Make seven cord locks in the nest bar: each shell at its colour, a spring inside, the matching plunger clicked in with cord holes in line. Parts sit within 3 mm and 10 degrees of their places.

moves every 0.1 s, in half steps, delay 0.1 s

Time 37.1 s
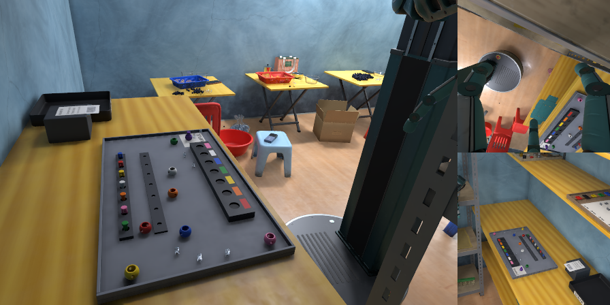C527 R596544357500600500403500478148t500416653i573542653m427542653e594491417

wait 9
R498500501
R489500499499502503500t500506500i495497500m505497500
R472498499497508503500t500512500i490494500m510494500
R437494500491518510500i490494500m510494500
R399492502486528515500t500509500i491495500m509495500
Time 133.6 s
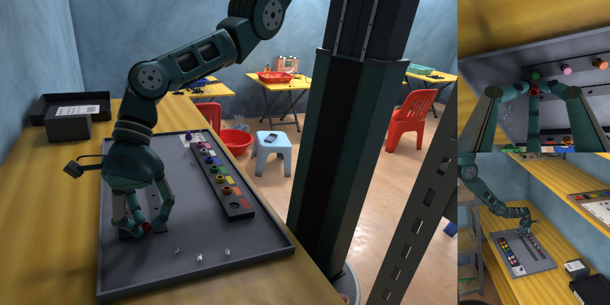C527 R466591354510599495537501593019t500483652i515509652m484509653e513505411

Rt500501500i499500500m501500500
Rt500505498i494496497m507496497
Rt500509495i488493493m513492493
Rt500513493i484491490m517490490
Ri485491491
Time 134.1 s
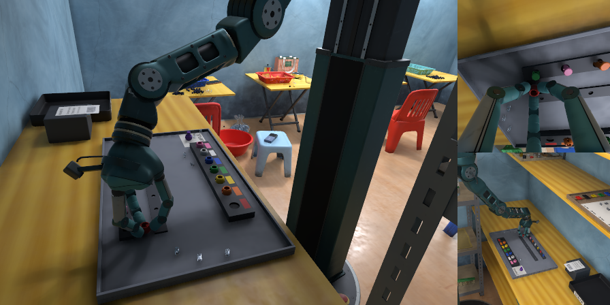C527 R466591354509599495537501593015t500485652i514508652m485508652e513505411

R503500501
R502490499e502490499
R500476500e499472498
R497462499t500509496i488493494m513492493e497460499
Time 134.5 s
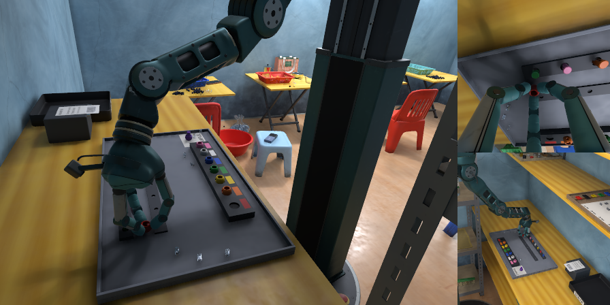C527 R466589354510599496537501593014t500485652i513508651m486508652e513502412

R500462500t500507496i491495495m511494494e499460498
R500474500e500472500
R500490500t500508496i490495495e500488500
hold
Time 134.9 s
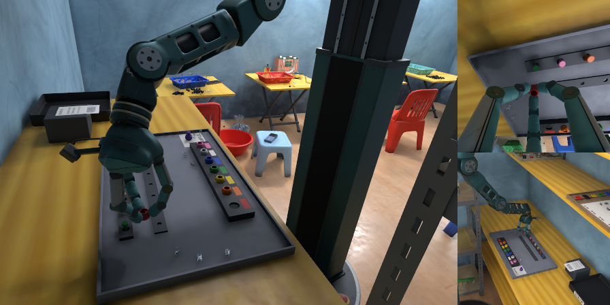C527 R466583355509599495537501593015t500485652i514508652m486508652e513496411

hold
R502500499500498500500
R505500503500494500500
R512500504501484502500
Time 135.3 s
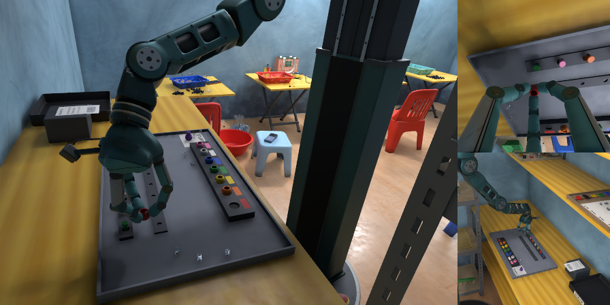C527 R467583355510599496535501594015t500485652i514508652m486508652e513497412

R518498509501470502500
R529498511501454502500
R537500515501440502500
R544502519501430502500
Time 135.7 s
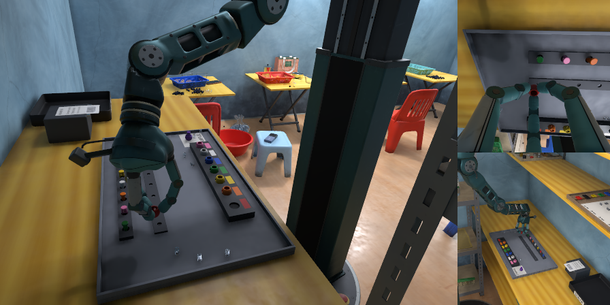C527 R473583357508600499504500600015t500485652i514508652m486508652e515499413

R547498520499424503500i490494495m512493494
R551498521499422503500t500510496i488493494m513492493
R551500521499422503500t500511495i486492493m515491491
R549500519499420503500t500512495i486492492m516490491
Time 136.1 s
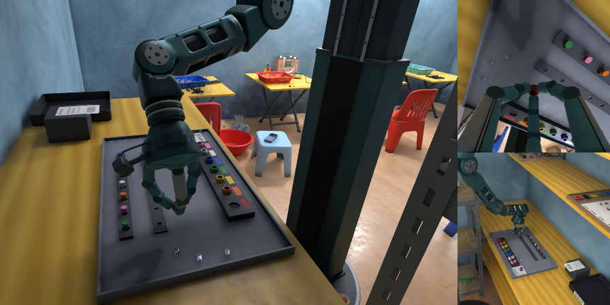C527 R483583362505600502449500586015t500485652i513508652m486508652e518501415

R549500519499420503500
R549500521498422501500m516490491
R549500521498422501500
R549500521498422501500
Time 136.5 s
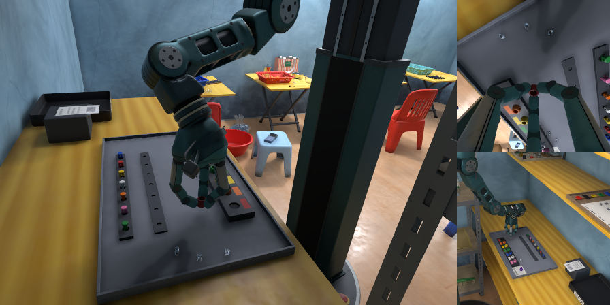C527 R494583366501600502409500542014t500485652i513508652m486508652e522502415

R549500521498422501500
R544500519498428501500
R541500516497434499500
R534506514499448498500
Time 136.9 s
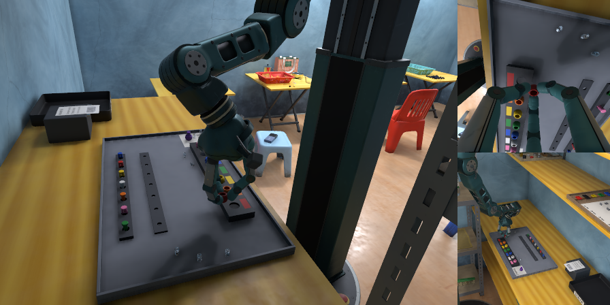C527 R504583370500600500401500489014t500485652i513508652m486508652e527505415

R523510511500462500500
R513510506500478500500t500510495i488493494m513492492
R507508502499490498500t500508496i491495495m510493494
Rm511493494
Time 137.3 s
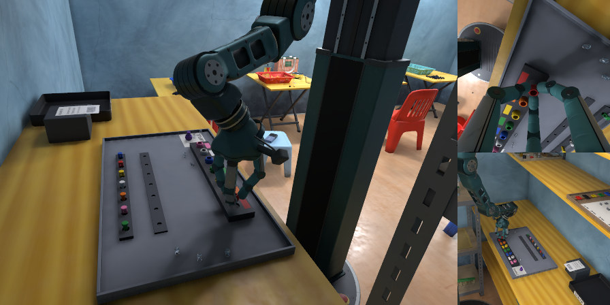C527 R507585372500600500405500470015t500485652i514508652m486508652e529505415

R500500500500500500500m511493494
Rm511493494
hold
hold
hold
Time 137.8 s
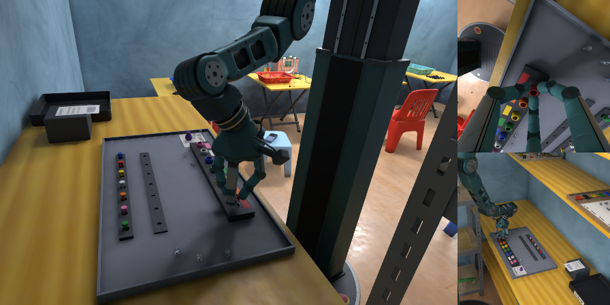C527 R507585372500600500405500470015t500485652i514508652m486508652e529505415

hold
R500502500
R500504500
R500508500
R501514502
R501514502
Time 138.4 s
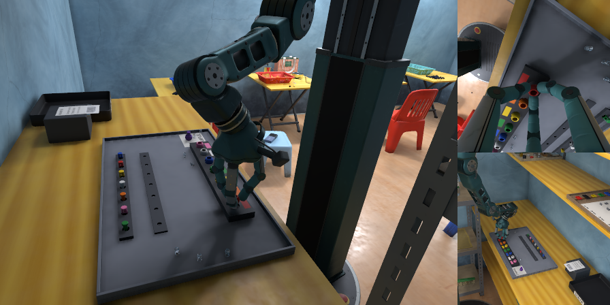C527 R507586372500600500405500470015t500485652i514508652m486508652e529505415

R500508500t500506497i493496496m508494495
Rt500502499i498499499m503498499
R499500498t500499500i501500500m499500500
Rt500499500i501501500m499501500
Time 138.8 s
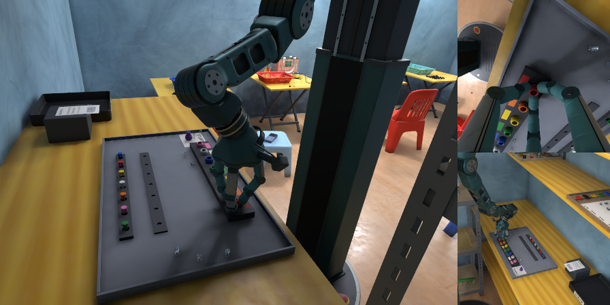C527 R507588372500600500405500470016t500484652i514508652m485509652e528504414

Rt500498500i501501500m499501500
Rt500498500i502501500m498501500
Rt500497500i502501500m498501500
hold
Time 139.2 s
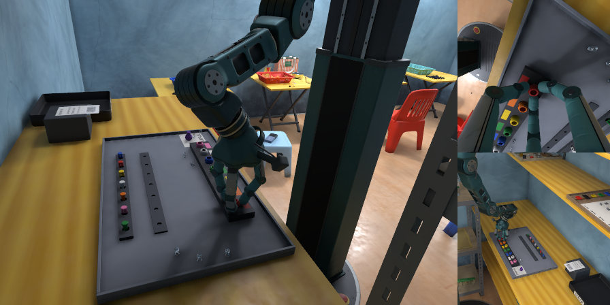C527 R507588372500600500405500470021t500482652i516509652m483510653e528504414

Rt500498500
Ri501501500
Rt500499500
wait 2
R500494500
R500486500500502500500t500503500i498499500m503498500
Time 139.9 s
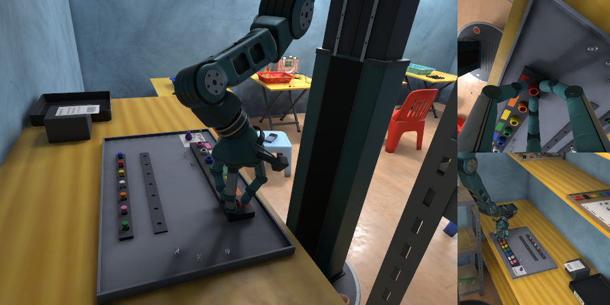C527 R507588372500600500405500470025t500479652i518510652m482510653e528504414

R499480496500508500500t500502500m503498499
R495478491500518500500t500507497i492495496m509495495
R492484484500534500500t500503500i497499500m502499500
R490494476500550500500t500505498i494497497m506496497
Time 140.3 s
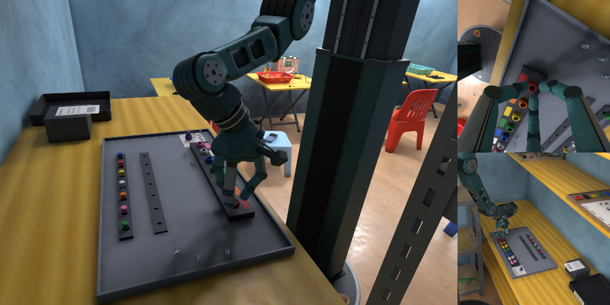C527 R506584370500600500402500479015t500483651i514508651m487507650e529505415

R485498469500562500500t500498501i502501502m497502502
R485500467500566500500t500502499i497499499m502499499
R484500465500568500500t500507497i491495496m508495496
R486500465498568501500t500501500i499499500m501500500
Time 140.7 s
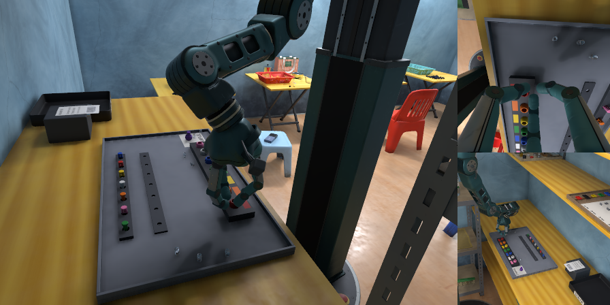C527 R504583364500600500403500525012t500485651i512507651m488507651e527505415

R486500465498570501500t500505498i493496497m507496497
R487500467500570500500t500494503i507504504m493504504
R487500467500568500500
R485500467498568501500
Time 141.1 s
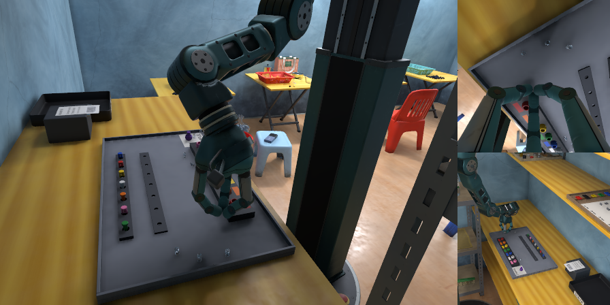C527 R500583356500600501429500570007t500487651i509505650m491505650e529505416

R485500467499568503500t500498501
R485500467501568502500
R486500465498568501500
R486500465498570501500
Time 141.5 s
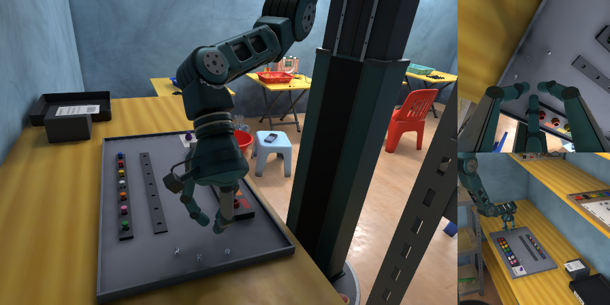C527 R497583349500600501472499596016t500483652i514508653m486508653e531505415

R486500465500568500500
R487500467500566500500
R489504472498556501500
R490508478498544501500
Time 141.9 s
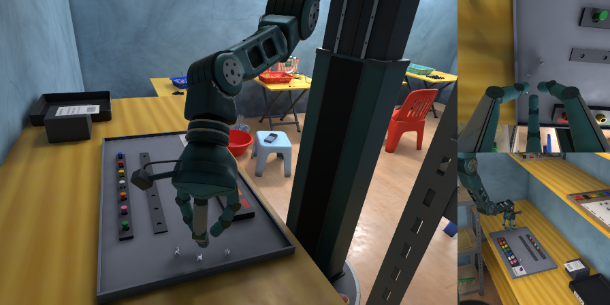C527 R494584342500600500521500598017t500483652i514508653m486508653e531504411

R496508487500528500500
R498506494500514500500
R499504498
hold
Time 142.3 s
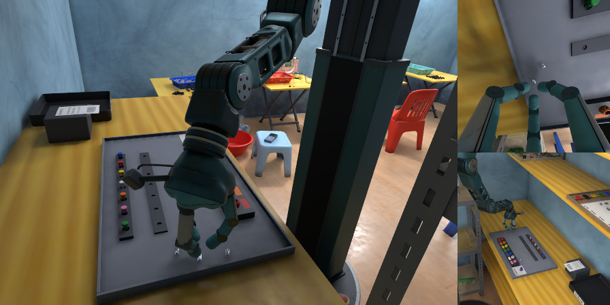C527 R493585339500600500538500593017t500483652i514508653m486508653e531502408

hold
hold
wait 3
R499504503
R499510503
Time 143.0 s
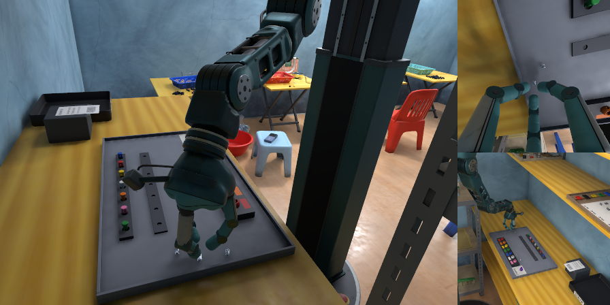C527 R493586339500600500538500593017t500483652i514508653m486508653e531502408

R499520503
R498526501t500503500i497498500m503499500
R498522501t500505500i495497500m504497500
R500514500t500505500
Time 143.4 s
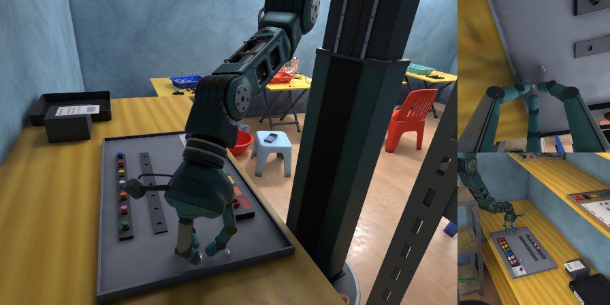C527 R493590339500600500538500593012t500485653i512507653m487507653e529501405

R500508500t500505500i495497500m505497500
Rt500505500i495497500m505497500
Rt500505500i495497500m505497500
Rt500502499i497498498m503498498
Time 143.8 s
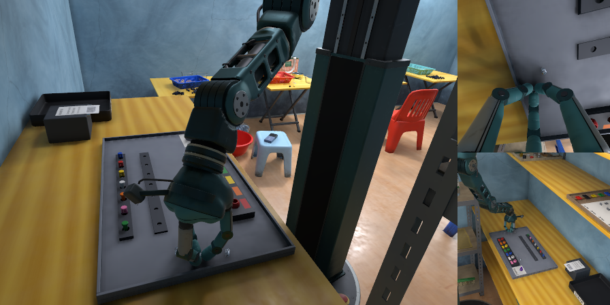C527 R493591339500600500538500593004t500490653i509505654m491505654e529500405

Rt500503497i495497496m505497496
hold
Rt500503498
R500498500
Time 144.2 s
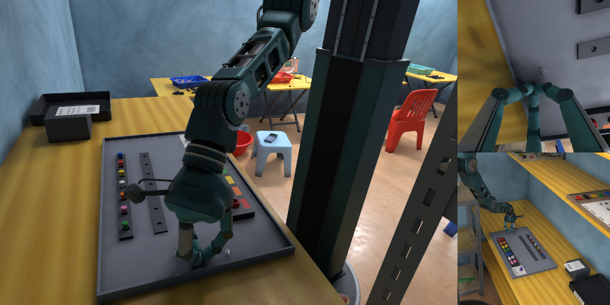C527 R493591339500600500538500593003t500490652i508505653m491505652e529500405

R500494500
R500486500
R501476502
R506470513
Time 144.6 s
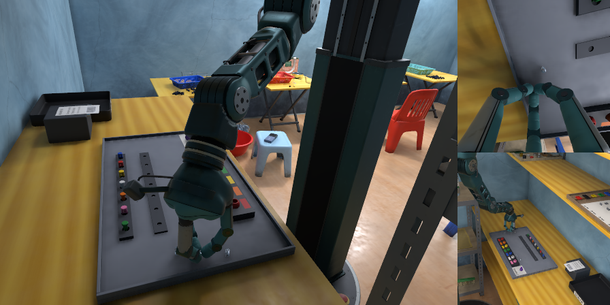C527 R493588339500600500538500593003t500490652i508505653m491505652e530502407

R510470524
R518474542
R526482559
R534492575
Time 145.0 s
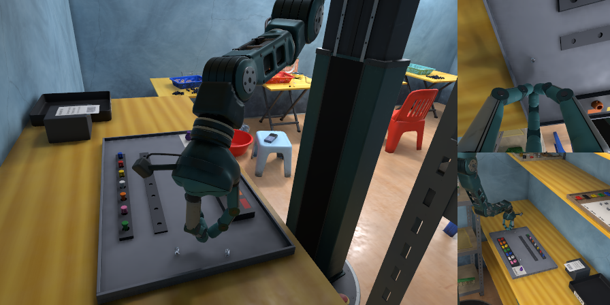C527 R496583348500600500538500593003t500490652i508505653m491505652e537508419

R538498582
R538500582
R534500577
R527500561
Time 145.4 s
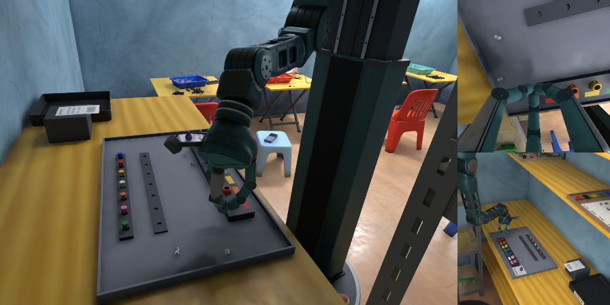C527 R504582365500600499538501593003t500490652i508505653m491505652e547513436

R521502544
R513502525
R506502511
R501500504
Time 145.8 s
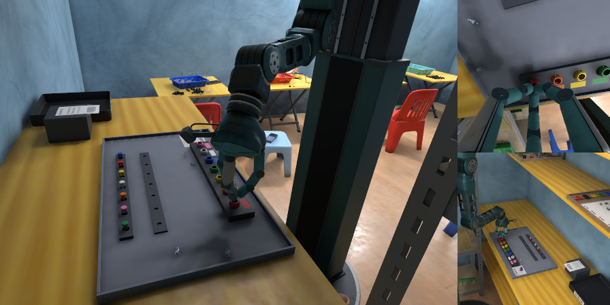C527 R507583372500600500538500593003t500490652i508505653m491505652e551513442

hold
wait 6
R498502501
R498508501
R498512501
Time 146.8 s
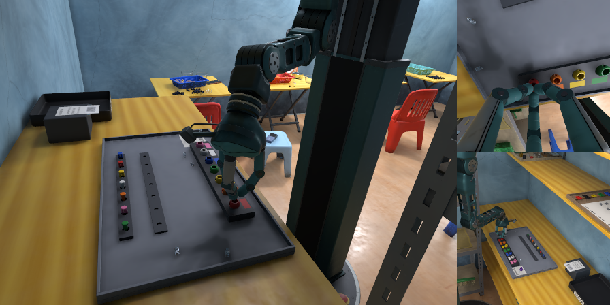C527 R507583372500600500538500593003t500490652i508505653m491505652e551513442

R500512500
R500508500t500502499i497498498m503498498
R500504500t500501500i499499500m501499500
Rt500499500i501500500m499500500
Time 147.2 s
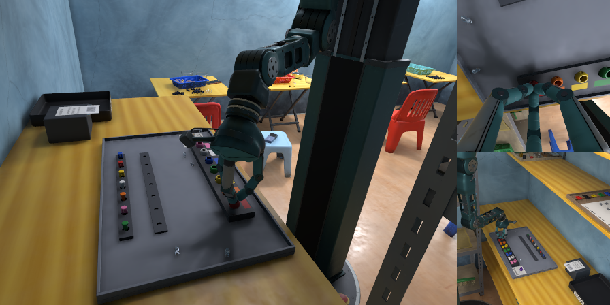C527 R507585372500600500538500593004t500490652i509505653m491505652e550513441

Rt500498500i501501500m499501500
R500500500t500498500i502501500m498501500
Rt500497500i502501500m498501500
Rt500497500i504502500m497502500
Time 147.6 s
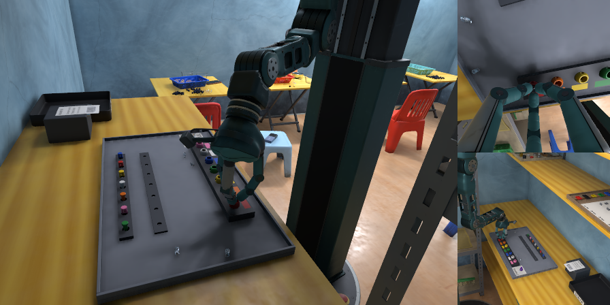C527 R507585372500600500538500593008t500487652i510506653m489506653e550513441

hold
hold
Rt500499500
hold
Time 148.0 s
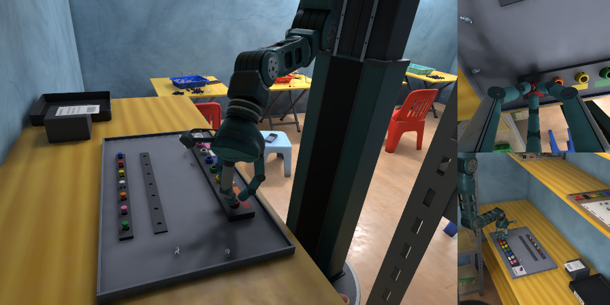C527 R507585372500600500538500593014t500484652i514508653m487508653e550513441

hold
R497498497t500499500i501500500m499501500
R492494490500502500500
R481492475500504500500
R467492458500504500500
R452494438500506500500
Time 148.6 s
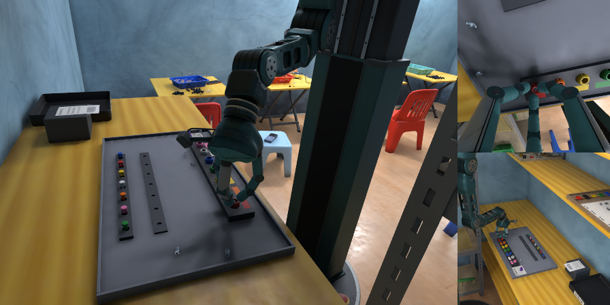C527 R504584368500600500539500592016t500484652i514508653m486508653e547513436

R438498424500508500500
R434500417500508500500
R437500420501508502500
R448504433501508502500
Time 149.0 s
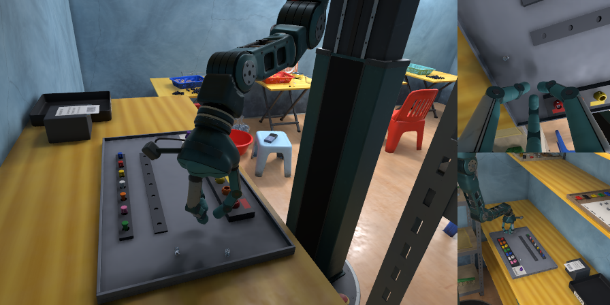C527 R491584352500600500544500590016t500484652i514508653m486508653e534507418

R460508450
R475508470498502501500
R489506487498502501500
hold
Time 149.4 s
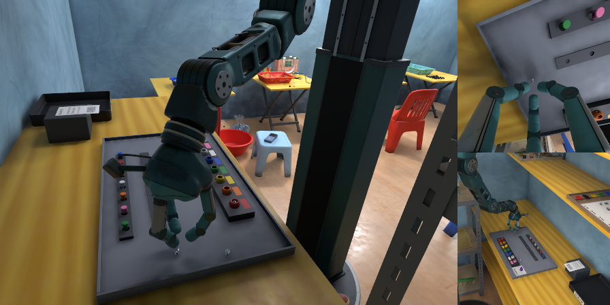C527 R484585342500600500547500588016t500484652i514508653m486508653e527501407

R500500500
hold
hold
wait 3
R498506501
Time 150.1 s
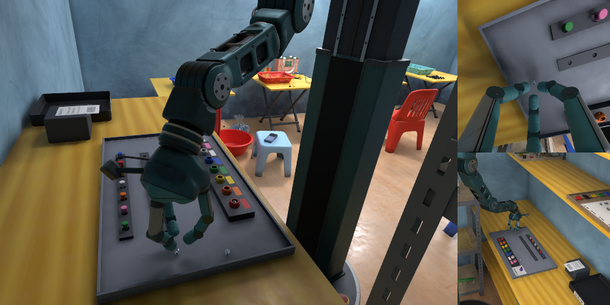C527 R484585342500600500547500588016t500484652i514508653m486508653e527501407

R496512499
R496520499
R497524499t500503500i497498500m503498500
R500522500t500505500i495497500m505497500
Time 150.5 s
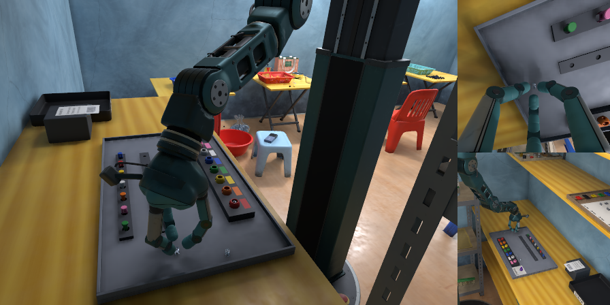C527 R483589342500600500547500588016t500484652i514508653m486508653e524498404

R500514500t500505500
Rt500505500i495497499m505497499
Rt500505500i495497499m505497499
R500500500t500503500i497498500m503498500
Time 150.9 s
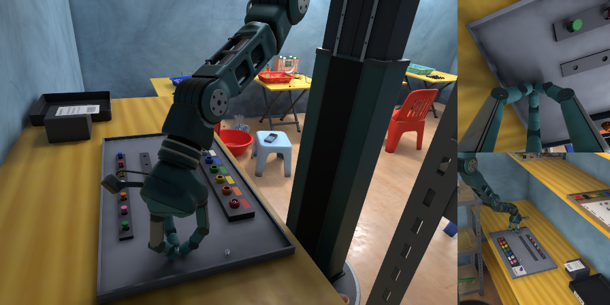C527 R483591342500600500547500588005t500489653i509505653m491505653e523497403

Rt500503498i495497497m505497497
hold
hold
R500498500
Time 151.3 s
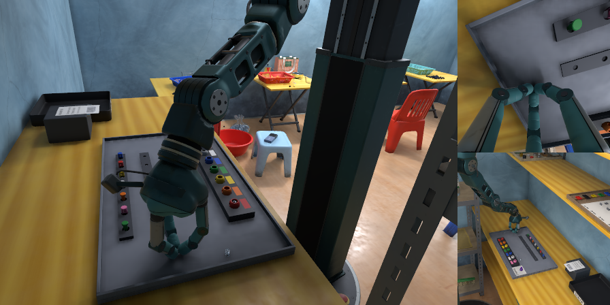C527 R483591342500600500547500588004t500490652i509505653m491505652e523497403

R500492500m504498498
R500482500
R501474504
R508470518
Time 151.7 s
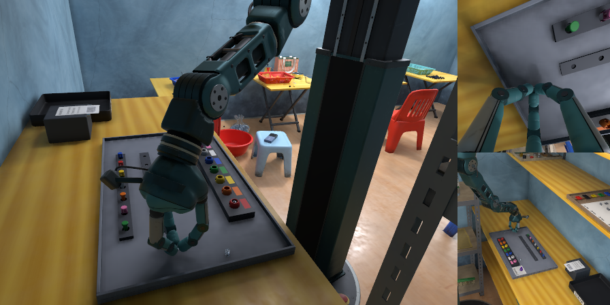C527 R483588342500600500547500588004t500490652i509505653m491505652e525500406

R516468535
R527476556
R538486576
R548496592
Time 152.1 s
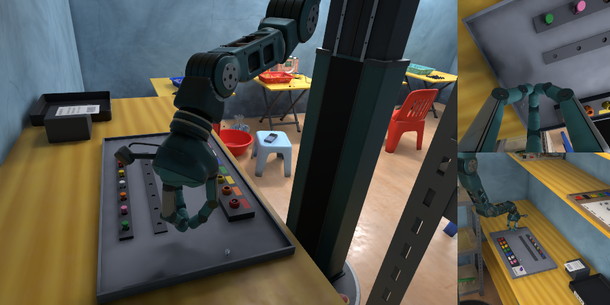C527 R489583354500600500547500588004t500490652i509505653m491505652e535508421

R551500601
R551500601
R546500592
R537500572
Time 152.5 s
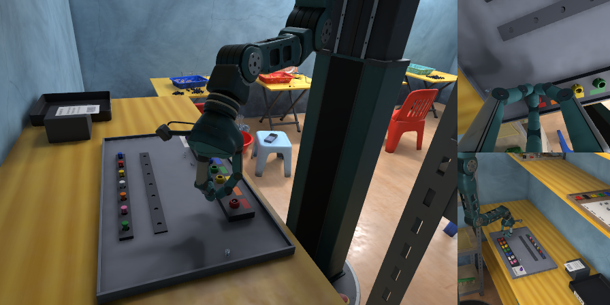C527 R499582375499600499547501588004t500490652i509505653m491505652e549513441

R526502552
R515502531
R507502515
hold
